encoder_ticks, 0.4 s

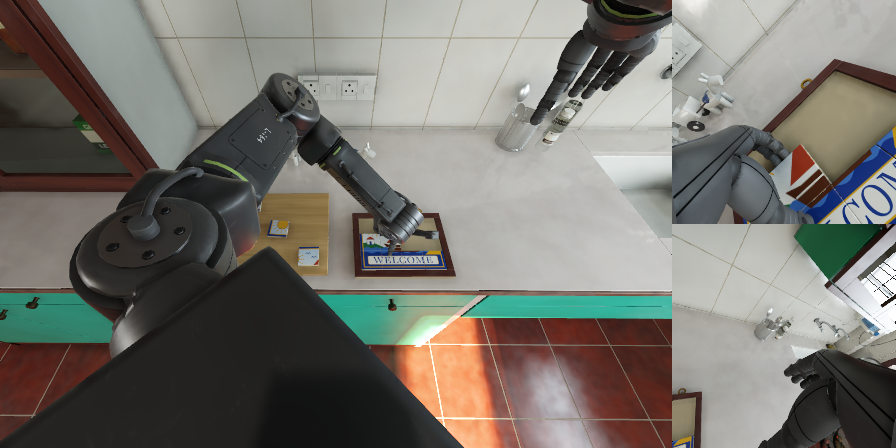R joints 137 -1 -116 80 105 -67 76, 530 93 467, 0 0 -100, 100 0 0, 81, tips 13 -10 103, 18 89 104, 3 90 105, -11 90 102, -24 88 86. L joints 81 41 -125 104 43 -69 130, 471 227 33, -10 -10 -99, -71 -69 15, 61, tips 12 -3 104, 20 -77 105, 6 -76 105, -8 -34 54, -18 -33 48. Torso joints 812. Base. Head 46 55. Camera 105 53 658, 40 41 -82, 72 -70 0
3605,2032,732,2953,3248,1286,2908,81,13,-10,103,18,89,104,3,90,105,-11,90,102,-24,88,86,2970,2516,631,3233,2533,1260,3522,61,12,-3,104,20,-77,105,6,-76,105,-8,-34,54,-18,-33,48,812,0,0,2048,2571,2674

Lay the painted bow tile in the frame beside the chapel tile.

3605,2032,732,2954,3248,1286,2909,81,13,-10,103,18,89,104,3,90,105,-11,90,102,-24,88,86,2973,2520,632,3226,2538,1267,3510,59,13,-2,105,20,-76,105,6,-75,105,-8,-33,54,-18,-33,48,812,0,0,2048,2570,2674
